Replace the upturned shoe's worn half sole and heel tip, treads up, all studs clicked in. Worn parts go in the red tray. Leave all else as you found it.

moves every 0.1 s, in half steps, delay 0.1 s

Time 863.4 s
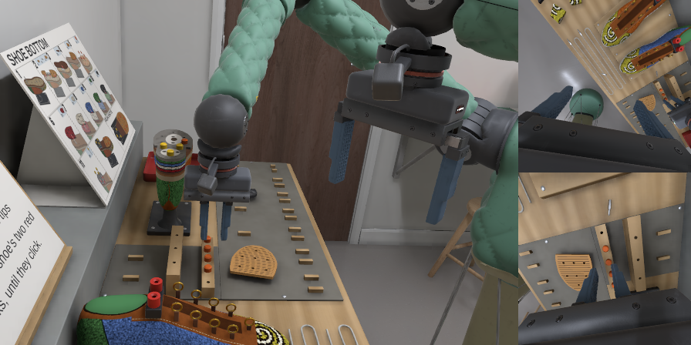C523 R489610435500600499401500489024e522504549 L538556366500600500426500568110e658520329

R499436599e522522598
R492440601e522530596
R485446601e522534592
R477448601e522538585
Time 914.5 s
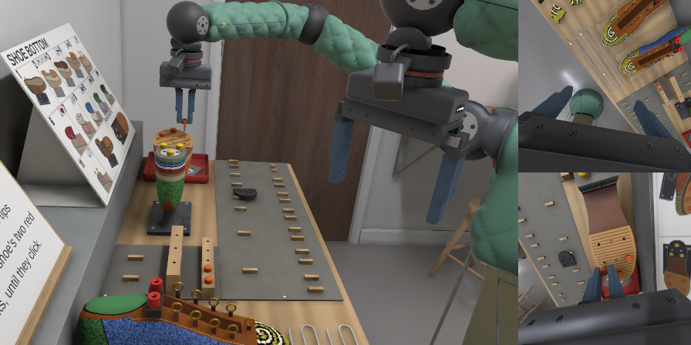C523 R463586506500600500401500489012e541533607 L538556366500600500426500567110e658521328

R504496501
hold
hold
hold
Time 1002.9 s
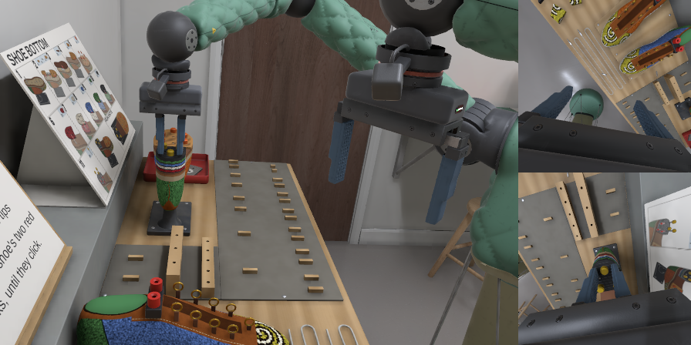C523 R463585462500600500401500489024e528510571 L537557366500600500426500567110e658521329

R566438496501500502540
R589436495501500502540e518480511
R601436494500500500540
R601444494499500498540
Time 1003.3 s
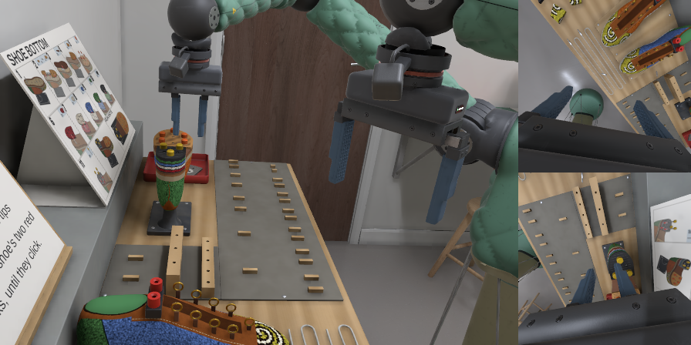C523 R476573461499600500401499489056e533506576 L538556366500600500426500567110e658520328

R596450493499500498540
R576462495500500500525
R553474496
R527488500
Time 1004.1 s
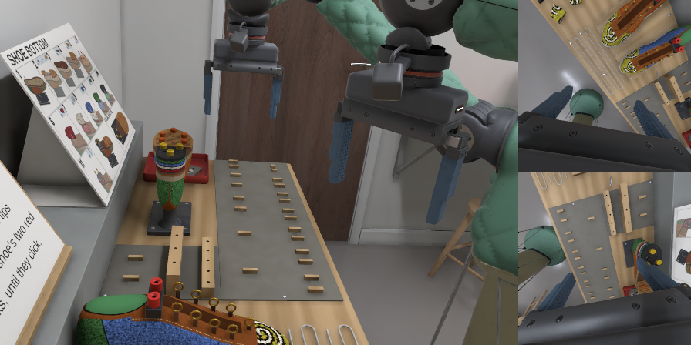C523 R495564460500600500401500489110e538502579 L537557366500600500426500568110e658521329

hold
hold
hold
hold
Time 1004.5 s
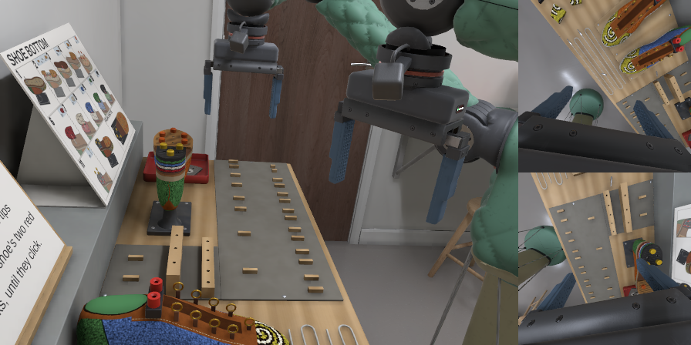C523 R495564460500600500401500489110e538502579 L538556366500600500426500567110e658520329

hold
hold
hold
hold
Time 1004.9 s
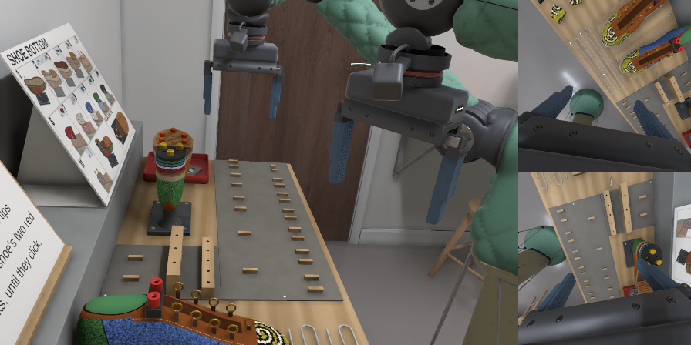C523 R495564460500600500401500489110e538502579 L538556366500600500426500567110e658521329

hold
hold
hold
hold
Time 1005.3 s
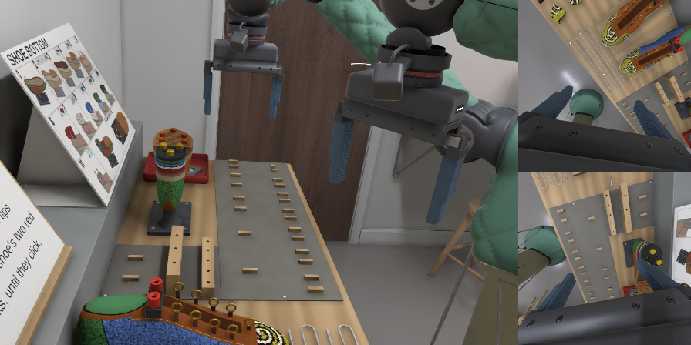C523 R495564460500600500401500489110e538502579 L538556366500600500426500567110e658521329

done
